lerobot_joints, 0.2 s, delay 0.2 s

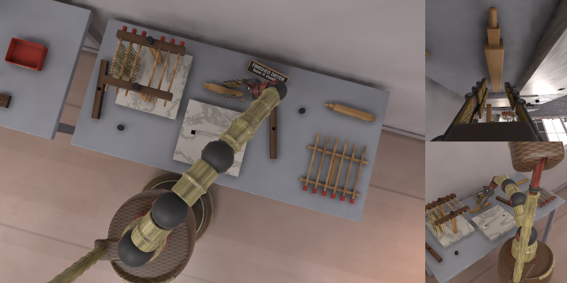R joints 42 61 30 33 40 82 49, 673 -346 58, 20 68 -70, -96 29 0, 43. Torso joints 232. Base. Camera 325 -266 1412, 7 0 -100, -1 -100 0
{"j1.pos": 42.4, "j2.pos": 60.5, "j3.pos": 30.0, "j4.pos": 32.6, "j5.pos": 40.2, "j6.pos": 82.5, "j7.pos": 49.3, "grip.pos": 33, "t1.pos": 232.3, "forward.pos": 0.0, "left.pos": 0.0, "turn_left.pos": 0.0}

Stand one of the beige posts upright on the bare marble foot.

{"j1.pos": 42.4, "j2.pos": 63.0, "j3.pos": 29.6, "j4.pos": 31.7, "j5.pos": 40.4, "j6.pos": 81.4, "j7.pos": 48.5, "grip.pos": 33, "t1.pos": 232.4, "forward.pos": 0.0, "left.pos": 0.0, "turn_left.pos": 0.0}
